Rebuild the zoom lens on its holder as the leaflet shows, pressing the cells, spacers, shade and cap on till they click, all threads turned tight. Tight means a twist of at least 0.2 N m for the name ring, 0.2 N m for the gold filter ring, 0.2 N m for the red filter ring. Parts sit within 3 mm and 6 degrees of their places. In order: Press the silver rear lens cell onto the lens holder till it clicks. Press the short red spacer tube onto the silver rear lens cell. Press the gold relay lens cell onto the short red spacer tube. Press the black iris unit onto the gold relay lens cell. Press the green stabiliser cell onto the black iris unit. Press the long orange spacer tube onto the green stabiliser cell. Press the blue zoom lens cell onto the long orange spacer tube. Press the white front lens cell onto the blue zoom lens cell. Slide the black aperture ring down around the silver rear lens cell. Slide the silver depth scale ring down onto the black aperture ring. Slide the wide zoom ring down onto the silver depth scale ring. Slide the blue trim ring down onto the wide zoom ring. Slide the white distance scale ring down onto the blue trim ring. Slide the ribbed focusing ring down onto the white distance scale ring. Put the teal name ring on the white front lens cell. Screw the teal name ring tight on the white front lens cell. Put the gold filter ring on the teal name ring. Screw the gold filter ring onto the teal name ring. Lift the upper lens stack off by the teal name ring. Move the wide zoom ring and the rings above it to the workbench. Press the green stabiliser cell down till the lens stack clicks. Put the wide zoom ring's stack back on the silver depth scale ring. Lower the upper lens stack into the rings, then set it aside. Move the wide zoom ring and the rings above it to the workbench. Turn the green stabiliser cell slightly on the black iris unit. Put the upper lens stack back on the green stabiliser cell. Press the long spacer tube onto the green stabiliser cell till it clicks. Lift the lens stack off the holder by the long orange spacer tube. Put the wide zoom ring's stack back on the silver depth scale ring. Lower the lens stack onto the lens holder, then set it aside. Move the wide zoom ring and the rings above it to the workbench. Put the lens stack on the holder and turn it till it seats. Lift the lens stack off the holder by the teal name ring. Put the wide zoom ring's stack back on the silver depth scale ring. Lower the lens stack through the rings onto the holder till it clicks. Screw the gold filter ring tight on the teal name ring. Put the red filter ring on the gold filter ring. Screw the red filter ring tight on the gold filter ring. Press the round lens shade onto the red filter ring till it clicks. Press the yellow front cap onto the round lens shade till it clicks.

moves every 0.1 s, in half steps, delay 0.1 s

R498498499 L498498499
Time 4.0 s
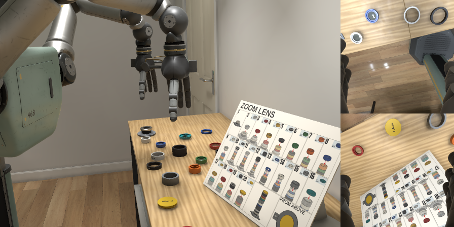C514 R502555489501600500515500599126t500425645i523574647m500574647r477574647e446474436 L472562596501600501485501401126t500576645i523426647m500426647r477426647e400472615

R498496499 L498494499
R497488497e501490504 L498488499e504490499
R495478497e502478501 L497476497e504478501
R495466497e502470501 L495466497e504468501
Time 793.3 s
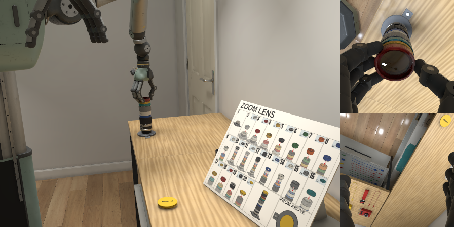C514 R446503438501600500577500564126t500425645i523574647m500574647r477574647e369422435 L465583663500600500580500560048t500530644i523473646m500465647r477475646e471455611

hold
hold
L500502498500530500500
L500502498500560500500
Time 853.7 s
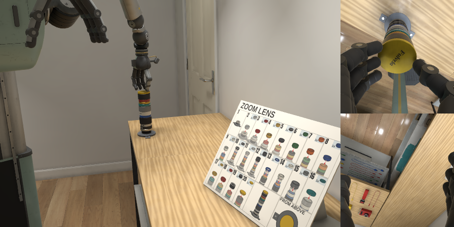C514 R446503438501600500577500564126t500425645i523574647m500574647r477574647e369423435 L464569663499600501558501418041t500530645i523473647m500471647r477472647e444434619

Lt500495500i500505500m500505500r500505500
Lt500495500i500505500m500505500r500505500
Lt500495500i500505500m500505500r500505500
Lt500495500i500505500m500505500r500505500
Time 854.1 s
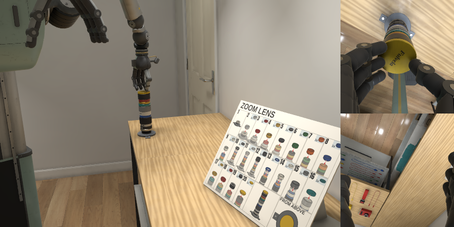C514 R446503438501600500577500564126t500425645i523574647m500574647r477574647e369423435 L464569663499600501558501418030t500524645i523478647m500476647r477478647e444434619

Lt500495500i500505500m500505500r500505500
Lt500495500i500505500m500505500r500505500
Lt500495500i500505500m500505500r500505500
Lt500495500i500505500m500505500r500505500
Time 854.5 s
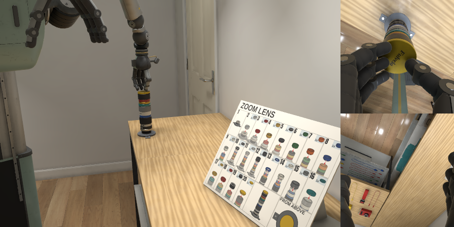C514 R446503438501600500577500564126t500425645i523574647m500574647r477574647e369423435 L464569663499600501558501418019t500519645i523484647m500482647r477483647e444434619

Lt500495500i500505500m500505500r500505500
Lt500495500i500505500m500505500r500505500
Lt500495500i500505500m500505500r500505500
Lt500495500i500505500m500506500r500505500
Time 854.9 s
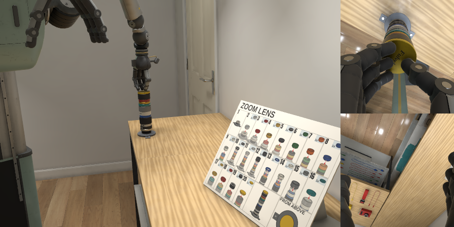C514 R446503438501600500577500564126t500425645i523574647m500574647r477574647e369423435 L464569663499600501558501418008t500514645i523490647m500488647r477489647e444434619

Lt500495500i500505500m500506500r500505500
Lt500495500m500505500r500504500
L498500500t500498499i500502499m500502499r500502499
Lt500494497i500504498m500504498r500504498
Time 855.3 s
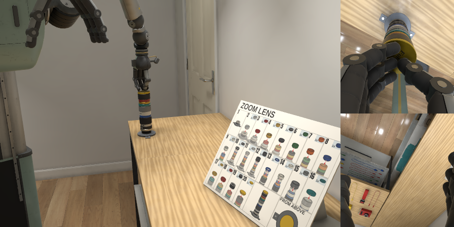C514 R446503438501600500577500564126t500425645i523574647m500574647r477574647e369423435 L464569663499600501558501418000t500509645i523495647m500493647r477494647e444434619

L496502501i500503499r500503499
L496504501t500497499i500501500m500503499r500501500
L498506500
L498506499
